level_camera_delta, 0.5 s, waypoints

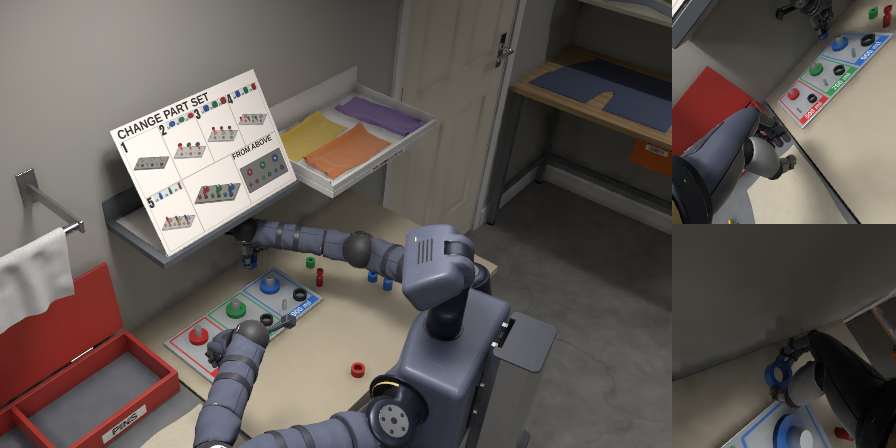R -194 1377 1576, 0 100 1, 9 -1 100, 36, tips 15 20 124, 25 70 126, 5 70 125, -10 41 58, -21 40 52. L -173 1243 1056, 0 100 0, 58 0 -81, 21, tips 16 -29 124, 21 -65 125, 4 -64 125, -13 -65 122, -27 -67 109. Base. Camera 1431, 3 62 79, 100 -4 0

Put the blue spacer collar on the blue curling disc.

R533461460499473500485t502527493i498487497m500489496r499502498l500501499 L500500500500500500501t500500500m500499500l500499499 B500500500
